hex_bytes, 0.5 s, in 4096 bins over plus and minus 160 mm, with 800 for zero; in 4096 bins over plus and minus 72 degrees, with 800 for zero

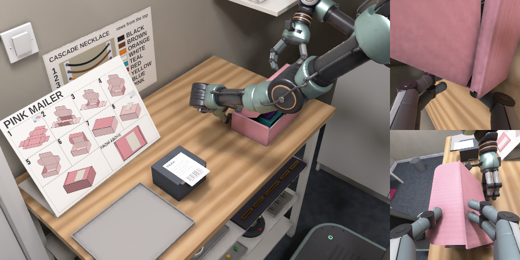R 277 725 1145, -37 69 -63, -78 15 61, 43, tips 0 -31 145, 12 30 147, -12 30 146. L 128 878 1132, 50 65 58, -37 76 -53, 27, tips 0 23 146, 12 -21 147, -12 -21 146. Base. Camera 927, -1 65 76, 100 1 0

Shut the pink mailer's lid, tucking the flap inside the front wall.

7207378D56DB7FC6CBA8080080080080080080080080080081B800802800800800C8C800800800800800800800800800800800800
